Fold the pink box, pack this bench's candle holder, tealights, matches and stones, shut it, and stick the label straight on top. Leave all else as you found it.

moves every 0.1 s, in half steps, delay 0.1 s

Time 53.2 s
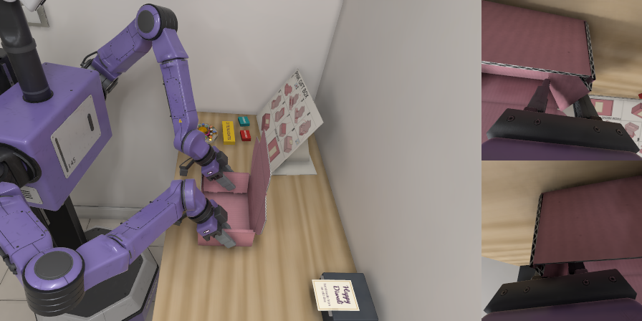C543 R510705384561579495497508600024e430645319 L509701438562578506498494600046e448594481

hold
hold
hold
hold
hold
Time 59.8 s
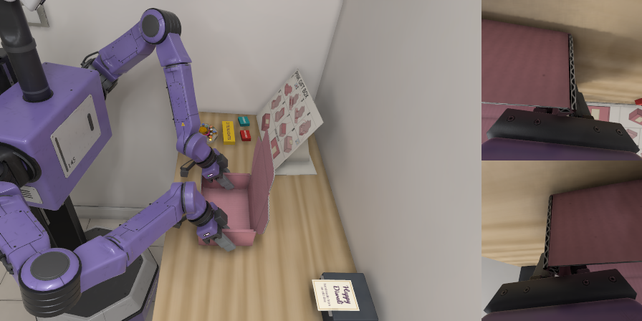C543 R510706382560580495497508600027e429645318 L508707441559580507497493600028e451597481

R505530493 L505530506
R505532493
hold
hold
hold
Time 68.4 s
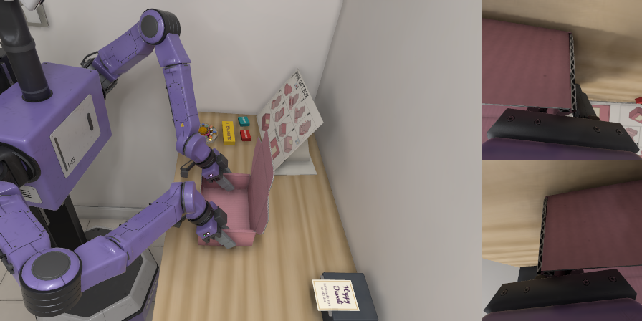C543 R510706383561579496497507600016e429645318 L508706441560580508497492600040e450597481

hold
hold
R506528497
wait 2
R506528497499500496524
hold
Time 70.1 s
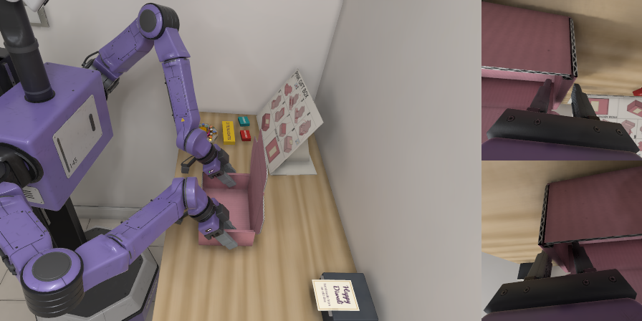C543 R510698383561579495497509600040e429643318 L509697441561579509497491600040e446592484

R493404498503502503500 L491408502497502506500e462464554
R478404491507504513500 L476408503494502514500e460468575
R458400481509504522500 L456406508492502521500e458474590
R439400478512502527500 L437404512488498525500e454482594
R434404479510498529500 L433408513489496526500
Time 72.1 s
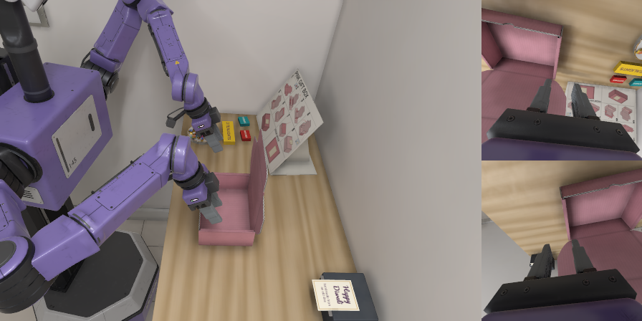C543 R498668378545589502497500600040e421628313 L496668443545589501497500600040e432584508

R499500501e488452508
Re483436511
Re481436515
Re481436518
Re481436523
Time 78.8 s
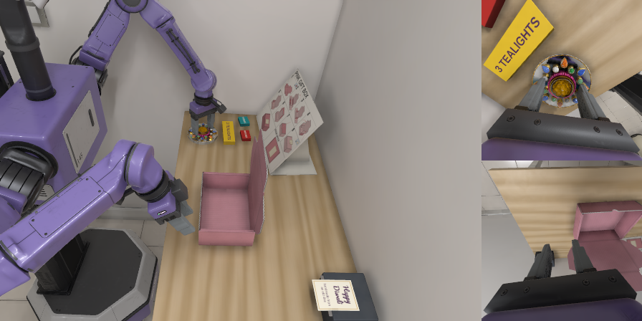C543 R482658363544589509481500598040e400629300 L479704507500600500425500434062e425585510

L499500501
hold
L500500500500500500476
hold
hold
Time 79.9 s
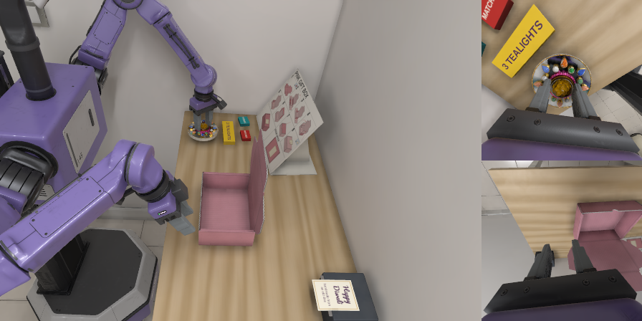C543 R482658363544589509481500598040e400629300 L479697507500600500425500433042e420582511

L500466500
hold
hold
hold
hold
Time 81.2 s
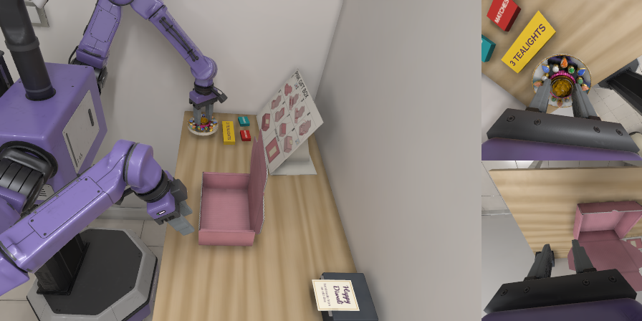C543 R482658363544589509481500598040e400629300 L479693507500600500425500434042e418581510

L502478414507550493500e488488470
L506468377510570491500e488486457
L510466369510574491500e495490459
L517466368510574493500e505496458
L521468369509572495500
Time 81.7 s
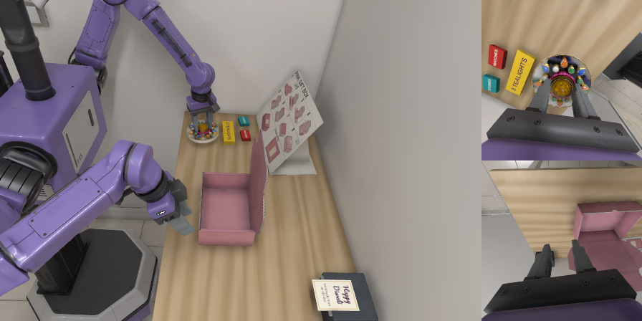C543 R482658362544589509481500598040e400629300 L480688487507600505405508470042e416578501

L527468369507570499500
L531468368506566500500
L536470368504564504500e548524464
L541472370503560506500e557534464
L546476373500558508500e565542462
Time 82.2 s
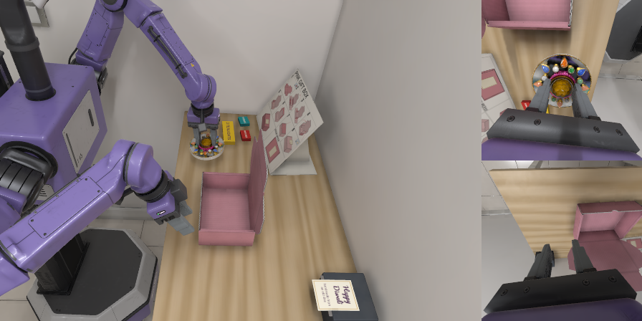C543 R482658363544589509481500598040e400629300 L487682458509599507403508522042e424582492

L549478373498554510500e568552456
L553482375497552511500
L557490379494550511500
L560512391494544511500
L555538409494534508500
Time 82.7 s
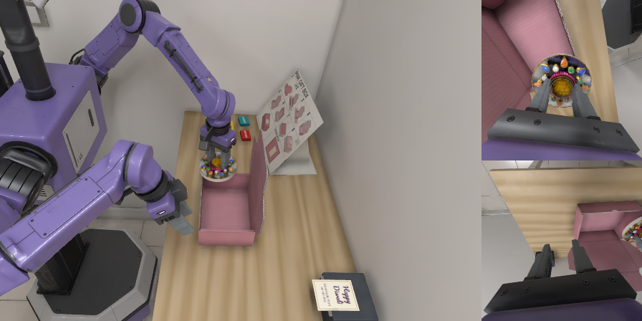C543 R482658363544589509481500598040e400629300 L499678430503600503419501559042e440597480

L538566444496520504500
L517582474e532556479
L504588496
L500584503
L500574503
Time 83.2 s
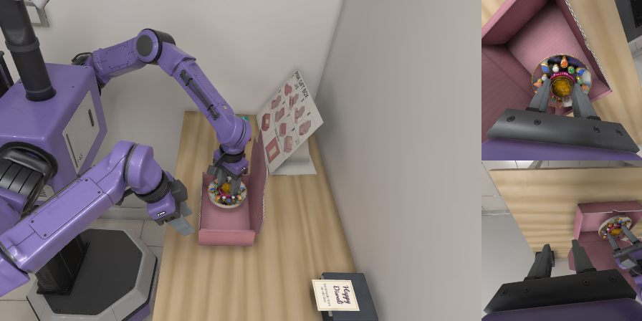C543 R482658363544589509481500598040e400630300 L505693420500600500427500569042e448610474

L500562503
L499538501
hold
hold
hold
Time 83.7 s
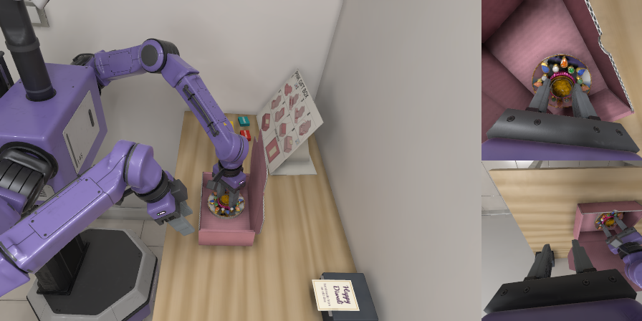C543 R482658363544589509480500598040e400630300 L505704420500600500427500568042e449614473

hold
L500500500500500500510
L500500500500500500508
L500494500
L500468500
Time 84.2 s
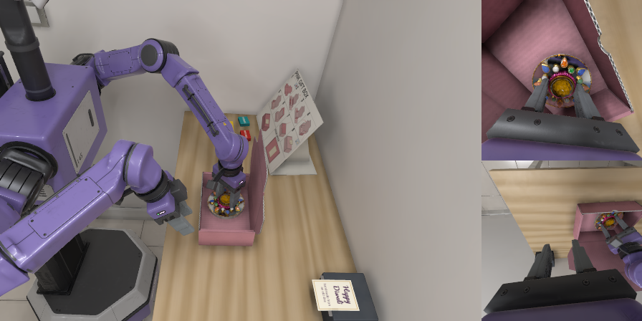C543 R482658363544589509481500598040e400630300 L505704420500600500427500568050e449614473

L500436500
L499410501501498499500e484460515
L495402510502494496500e478452518
L484406536503486492500
L475416570505476487500
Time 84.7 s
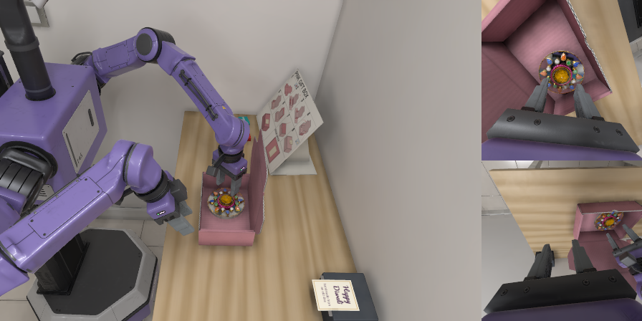C543 R482658363544589509481500598040e400630300 L504686422503600501425501566050e445604476

L469434599506470486500
L468452619508468485500
L475468629508468488500e438434563
L482478634507468490500e445448561
L492484636507466493500e457462559
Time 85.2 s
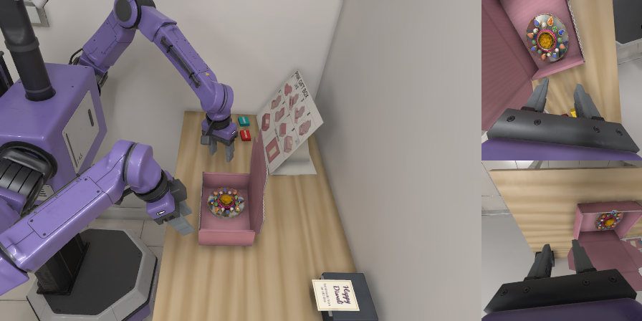C543 R481658363544589509480500598040e400630300 L498675447513599508412508547050e430586489

L499490637509468495500e463472551
L506494636507468496500e473484547
L511498636507468499500e483492540
L519504635508468503500e496502537
L526512634510468505500e510510532
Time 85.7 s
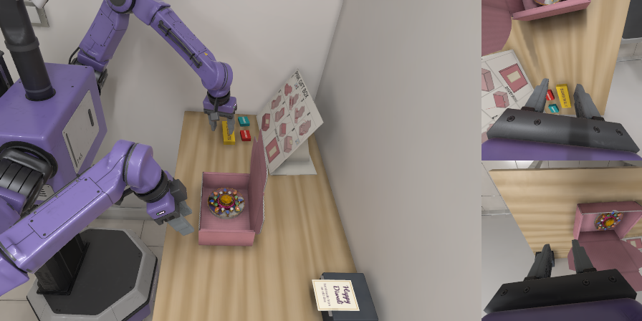C543 R481658363544589509480500598040e400630300 L499674477512598516403508524050e424583500

L530524630511470506500e526520525
L532540623510470507500e537528520
L527564603511472509500e549538509
L521586582510476507500
L510596556508484506500
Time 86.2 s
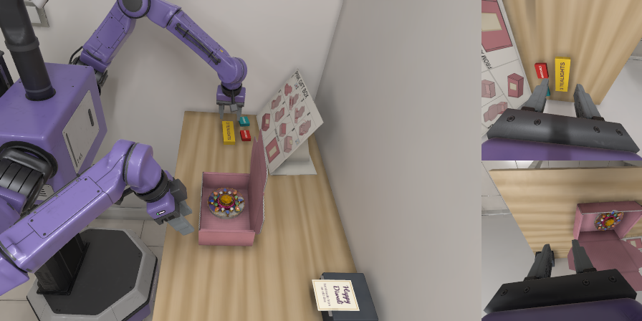C543 R481658363544589509481500598040e400630300 L505684502502597524400501503050e433589504

L506590536
L501560518
hold
L499506501
hold
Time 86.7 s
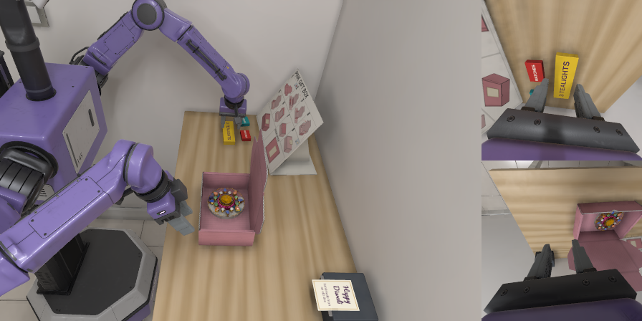C543 R482658363544589509481500598040e400630300 L506696507499597526400500499050e438594503

hold
L497526511500492500509
L492550524500486500500e519522509
L492566529500486500500
L495562524500490500500
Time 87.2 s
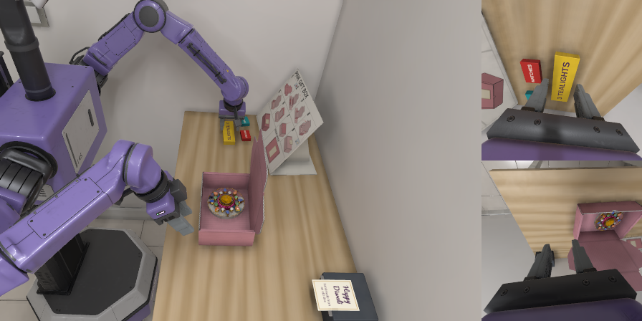C543 R482658363544589509481500598040e400629300 L505703510498597526400500493050e441597504

L499542514
hold
hold
hold
hold
hold
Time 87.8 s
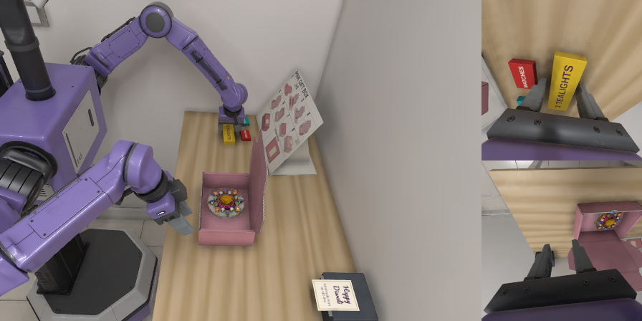C543 R482658363544589509481500598040e400629300 L504708511497597526400500491059e443600505

hold
L500500500499500499481
hold
L499500501
hold
L499488501
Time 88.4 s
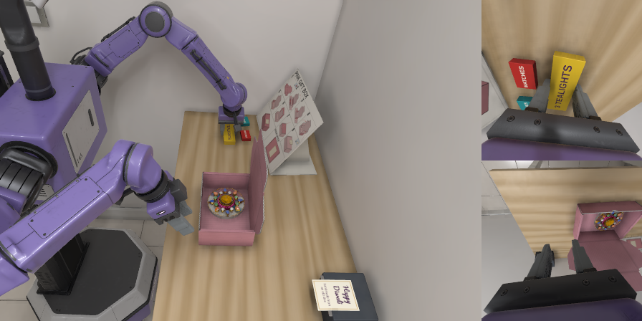C543 R482658363544589509481500598040e400629300 L504708511498597526400500491043e443600505

L500468500
L500448500
L499438499
L499446499e479478506
L500468500e487488507
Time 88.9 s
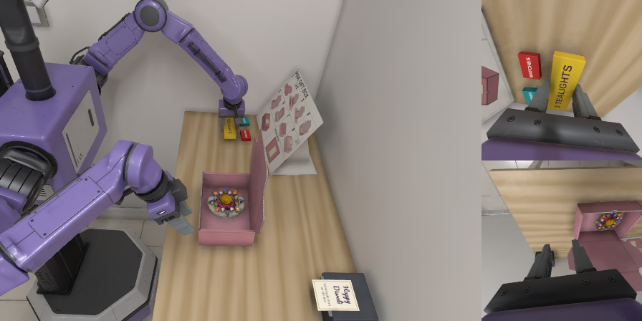C543 R481658363544589509481500598040e400629300 L504698511498597525400501491043e438595505

Le497498506
hold
hold
hold
Le500502506
Le499506520
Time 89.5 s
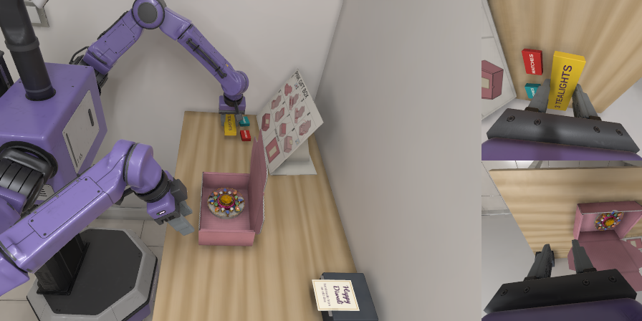C543 R482658363544589509481500598040e400629300 L504697511498597525400500491043e438595506

L499500499e500510533
L477492481500508506500e489494518
L443478450501520513500e473472497
L420464416499536523500
L418460393497550530500
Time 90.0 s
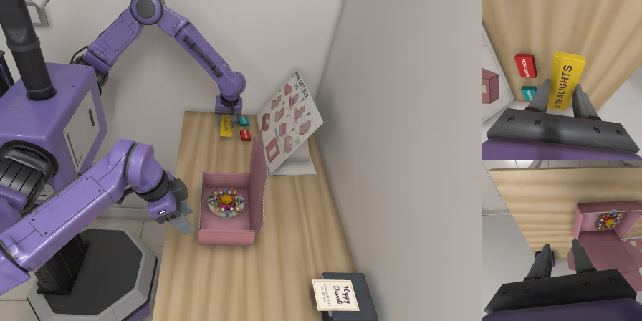C543 R482658363544589509480500598040e400629300 L497694504495596526400494502043e434591508

L433460380494558532500e488484475
L450464372492560532500e503496473
L466466366489560529500e513506469
L477468360488560525500e521512464
L489470358484562518500e523516460
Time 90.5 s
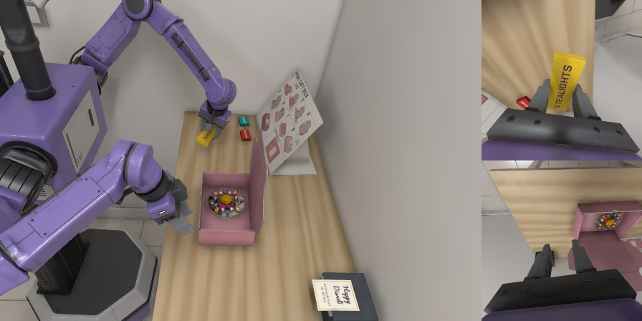C543 R482658363544589509481500598040e400629300 L486686476485596525415475546043e434590502

L499474357483560511500e524518459
L510476357481560503500e524520456
L516480358480562496500e523520454
L524482358479562489500e522520453
L530486358481564482500e518522451
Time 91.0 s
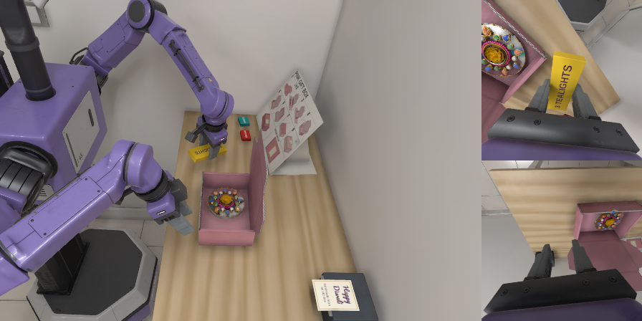C543 R482658363544589509481500598040e400629300 L488680445493598518446481582043e439594491

L535488358483564475500e516522450
L541492359483564470500e513524447
L547496362484560468500e515530443
L551504363489552467500e520544436
L555518368493538474500e522562420
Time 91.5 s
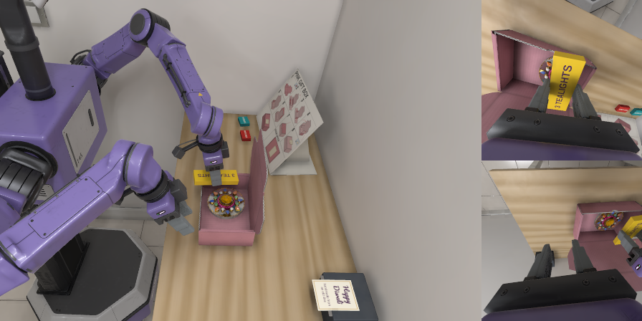C543 R481658363544589509481500598040e400629300 L497679414519598505488498599043e443601479

L556536375e521584402
L545560404
L528584445
L511594479e521564481
L503596497e525560501
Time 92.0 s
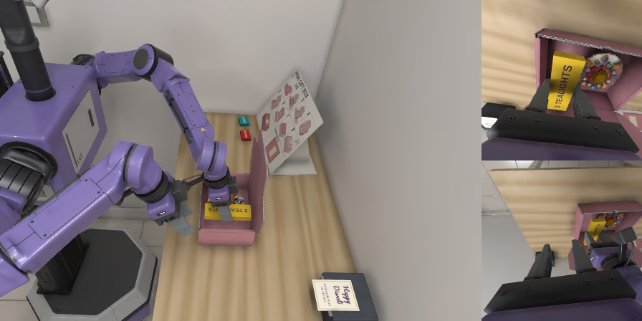C543 R482658362544589509481500598040e400629300 L506692395525597502496499600043e447618463

L501588501e525560510
L501576501e517548504
L500550500
L499526501
hold
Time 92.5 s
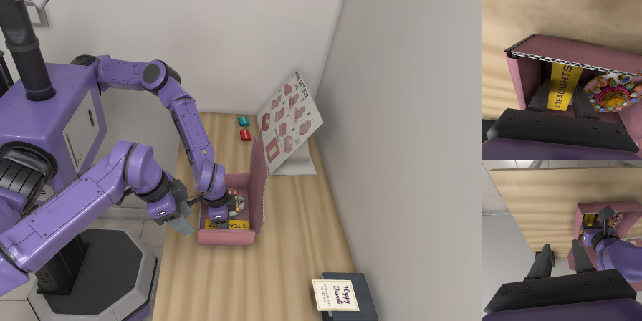C543 R482658363544589509481500598040e400629300 L506707396526597501496500600043e451627463

hold
hold
L500498500500500500510
L500500500500500500508
hold
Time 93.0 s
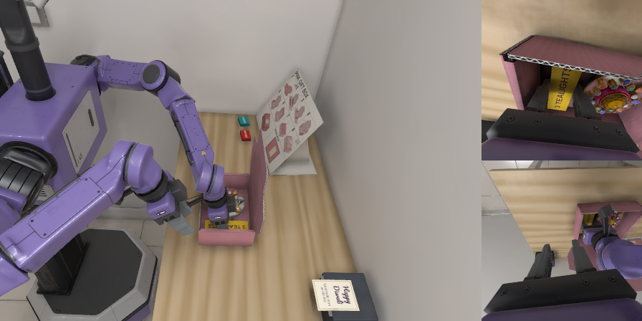C543 R482658363544589509481500598040e400629300 L506707396526597501496500600053e451627463

L500500500
hold
L500478500
L500446500
L500416500
L500404500e491460514
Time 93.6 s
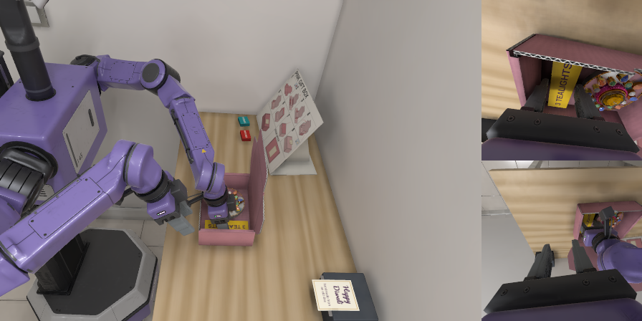C543 R482658363544589509481500598040e400629300 L506702396526597501496500600051e450623464

L496404520500496503500
L494410549500488506500
L491422585498472510500
L487438613497456514500e495438586
L488454628498446518500e493448590
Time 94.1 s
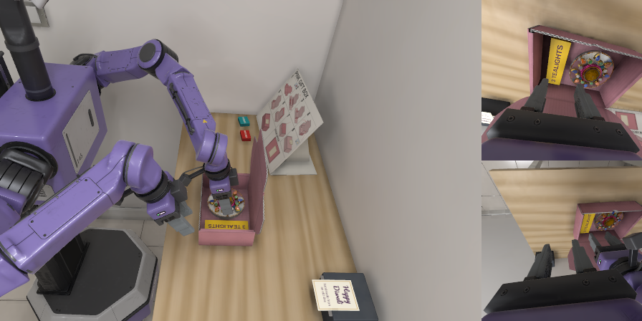C543 R482658363544589509480500598040e400630300 L504682405523597502487501599051e448610475

L490464637499442520500e492456589
L496472640502440517500e487460583
L499476640504438516500e484466577
L503480642505438514500e482472571
L506484642505440512500e480476564
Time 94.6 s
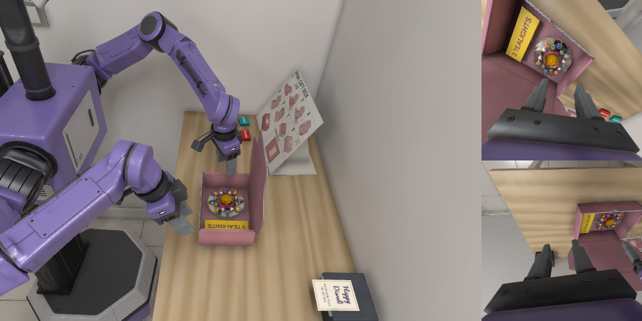C543 R482658363544589509480500598040e400629300 L503675435508599509445497584051e445601494

L511486642508440509500e479480560
L517490642510440505500e481486553
L525494640510440502500e485492546
L530498639511440498500e488496541
L538504636512442495500e494502532
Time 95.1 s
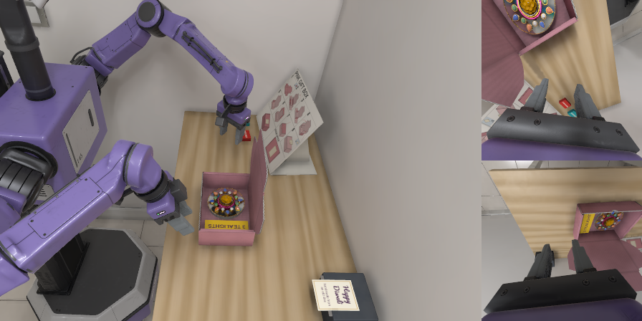C543 R481658363544589509480500598040e400630300 L506672466498599515414491550051e441598506

L546510632513442493500e503510524
L554522627512442492500e514522515
L562536617512442489500e524532505
L560560603512444486500e530542500
L549584583512448486500e534548496
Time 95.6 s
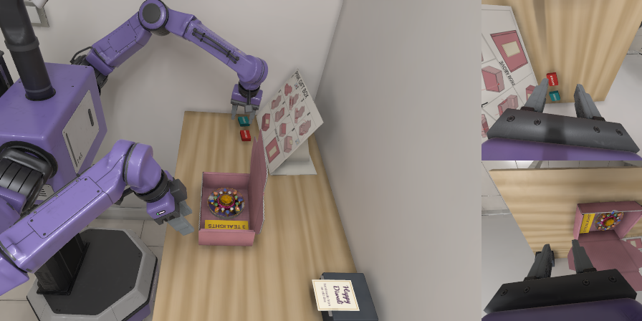C543 R481658363544589509481500598040e400630300 L517676494495598522400494507051e444603510

L530600559509460489500
L513600540506478492500
L503578524
L500542511
L500514503
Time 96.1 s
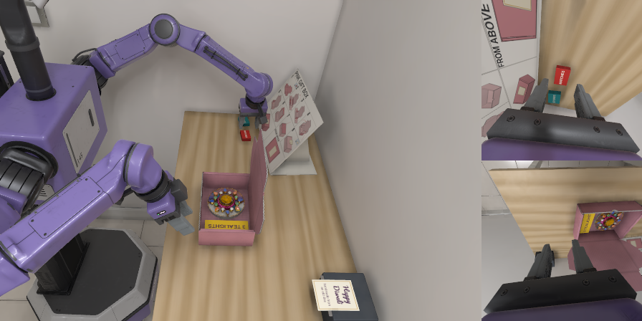C543 R482658363544589509481500598040e400629300 L522695505496597526401500484051e449611510

hold
hold
L498526507500498500503
L496552517
L496568522e512532513
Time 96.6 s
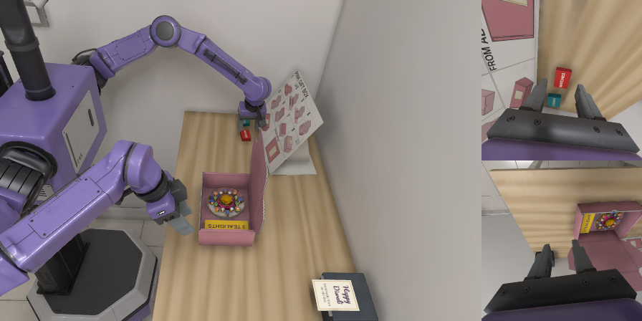C543 R481658363544589509481500598040e400629300 L522700506496597526401500484054e450613510

L496562520
L498540513
hold
hold
hold
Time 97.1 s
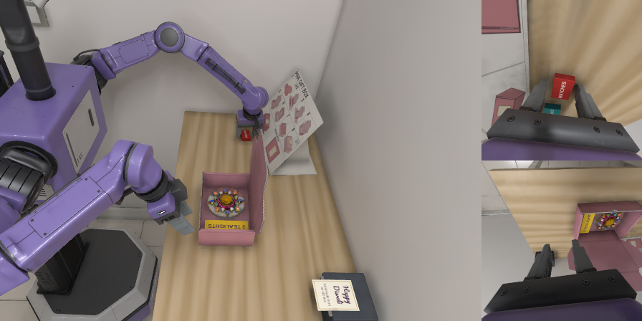C543 R482658363544589509481500598040e400629300 L522708509496597526401500484054e451617512

L500500500
L500500500500500500477
hold
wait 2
L500496500
L500478500
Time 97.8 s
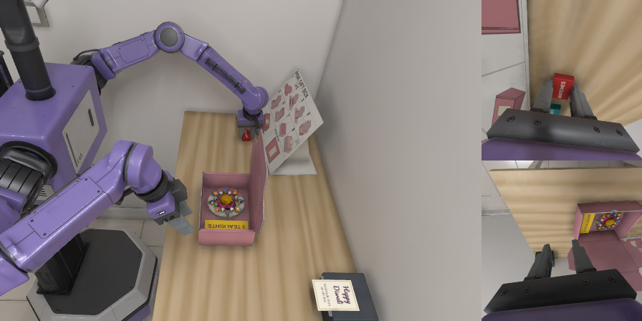C543 R482658363544589509481500598040e400629300 L522708509496597526401500484034e451617512

L500456500
L500442500
L499440501
L497460500
L500480500
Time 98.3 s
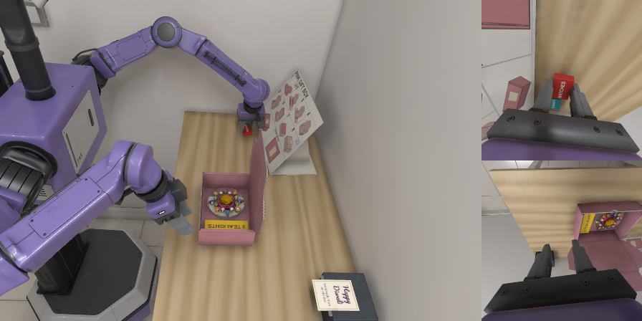C543 R482658363544589509481500598040e400629300 L522698509496597526401500484034e449611512

hold
hold
hold
R500470500 L473488459497522503500e485480511
R499442499 L448478417494546505500
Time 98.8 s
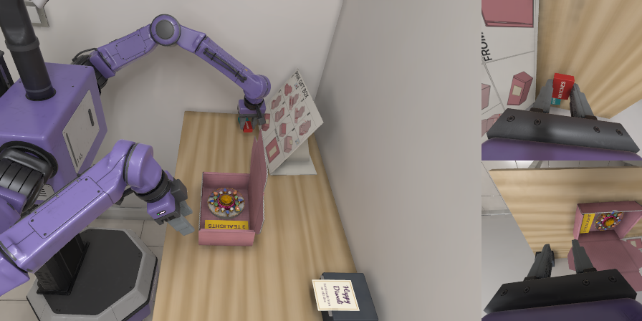C543 R482658363544589509480500598040e400629300 L522697509496597526401500484034e448610512

R497418500 L434468384490564507500
R494420500 L436468374491566508500e472458496
R499444499 L446470370493566507500e482470489
R501474499 L454474368493566507500e491480481
L460474365493564504500e497486473
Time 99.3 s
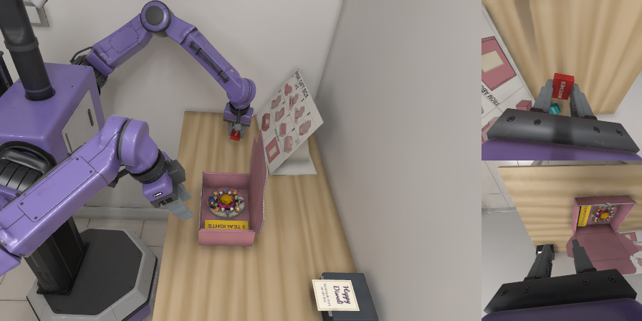C543 R481643363544589509481500598040e401622302 L509691483503598521405496531034e442601511

L466474363493564504500e503492465
L472474360493562501500e509496456
L479476362494560500500e513504450
L487478359496558498500e517510441
L493482360497558497500e520518436
